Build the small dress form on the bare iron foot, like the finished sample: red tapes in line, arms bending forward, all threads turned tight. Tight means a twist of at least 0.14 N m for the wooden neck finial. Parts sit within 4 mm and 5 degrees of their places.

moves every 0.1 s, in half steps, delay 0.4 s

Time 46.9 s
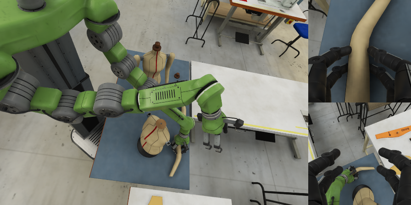C561 R583636287551580468452496413066t519459646i518541646m482540646r482459647e479617310 L581758298502589455400499493024t519520645i518480645m482477645r482521645e517671361

R468516477478474492500 L500430490486486521500
R470518478478474492500t500499500i500502500 L503432490484484525500
R468518479478474492500 L507438492484482525500e528472503
R464516477477474490500e480534491 L508442494486484527500e530472502
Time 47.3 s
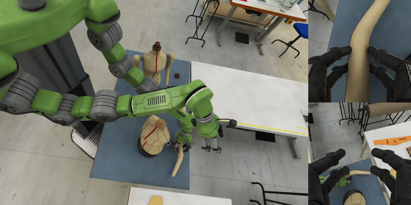C561 R580639284559574467463488408049t519466646i518531646m482531646r482469646e474628308 L581746298501589454401497491024t519520645i518480645m482477645r482521645e514671363

R464516477477474490500e475516492 L508442494487484528500e534466501
R463516479478474489500e471512492 L508444494488484527500e534460501
R458518480478474489500e468514492 L505448493488484527500e533466499
R457518478477474487500e468514492 L507450492488484527500e531474501
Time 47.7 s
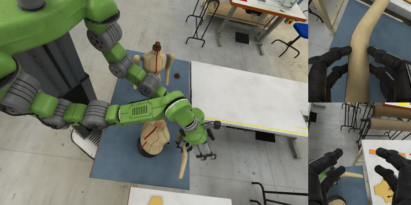C561 R574642279570564468481474405058t519463647i518537647m482537647r482464647e465644306 L582732296493583444405478480024t519520645i518480645m482477645r482521645e518665364

R458518480477472487500e468514492 L507452492488486527500e531472501
R459518481477472487500 L504452489488486527500
R461518483477474487500 L504450486490486529500
R463518483478474489500 L502452486490486529500
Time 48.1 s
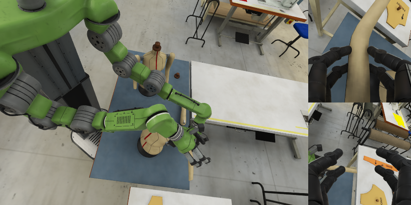C561 R567645275579555473498459409058t519463647i518537647m482537647r482464647e452651303 L584720294483575435415456471024t519520645i518480645m482477645r482521645e524658365

R465516482477474490500 L499452483490488529500
R466516483477474490500 L495452478491488530500
R468514485478474489500 L493450475492488529500
R469514487478474489500 L490450475492488529500
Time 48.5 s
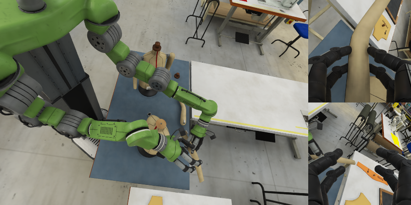C561 R559649271588544482511443419058t519463647i518537647m482537647r482464647e439660302 L586710291476564427430437467024t519520645i518480645m482477645r482521645e530651365

R470514488477474490500 L489450473491490530500
R474512490477474490500 L486450470492490532500
R477512490478472489500 L484448467494490531500
R480510491478474489500 L478446463492490529500
